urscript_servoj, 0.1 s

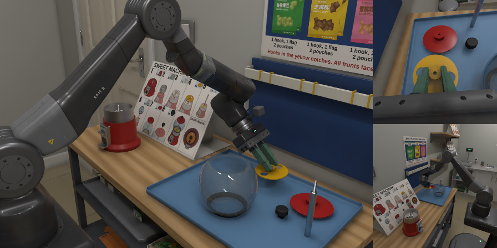R joints 7 59 61 126 -59 107, 692 -199 78, 12 -71 -69, -99 -11 -6, 23. Torso joints 455. Base. Camera -74 -699 560, 61 70 -37, 75 -66 0
servoj([0.1283, 1.0248, 1.0619, 2.1924, -1.0210, 1.8689])
rq_move(203)
set_torso([0.455])
set_base([0.000, 0.000, 0.0000])

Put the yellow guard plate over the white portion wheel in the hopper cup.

servoj([0.0987, 0.9257, 1.1737, 2.1271, -0.9152, 1.8414])
rq_move(254)
